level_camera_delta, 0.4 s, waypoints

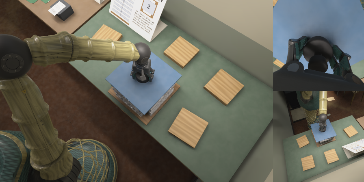R -30 943 443, 0 100 0, -98 0 21, 78. Base. Camera 1160, -6 93 35, 100 7 0

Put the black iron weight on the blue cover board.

R499499499500500500534 B500500500
